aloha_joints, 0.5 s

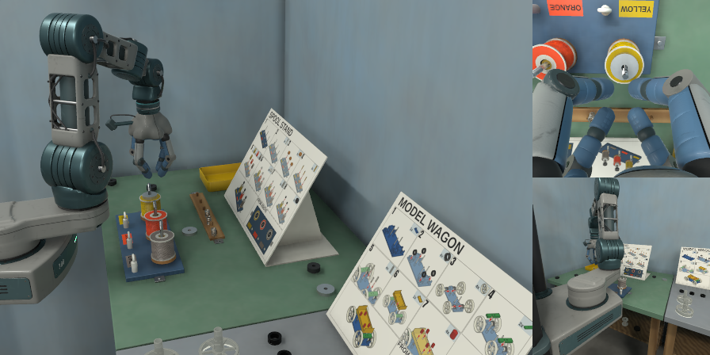R joints -18 -50 0 123 0 57 6, 331 327 959, 0 0 -100, 48 88 1, 28, tips 0 -24 157, 24 0 157, 0 24 157, -24 0 158. Torso joints 571. Base. Camera 579 -1131 1544, 3 92 -39, 100 -4 0
[-0.315, -0.865, 0.001, 2.139, 0.003, 0.997, 0.108, 0.18, 0.000, -0.024, 0.157, 0.024, 0.000, 0.157, 0.000, 0.024, 0.157, -0.024, 0.000, 0.158, 0.571, 0.000, 0.000, 0.000]

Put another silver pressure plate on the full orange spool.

[-0.139, -0.785, 0.164, 2.160, -0.003, 0.819, -0.205, 0.18, 0.000, -0.023, 0.158, 0.024, 0.000, 0.157, 0.000, 0.024, 0.157, -0.023, 0.000, 0.158, 0.571, 0.000, 0.000, 0.000]
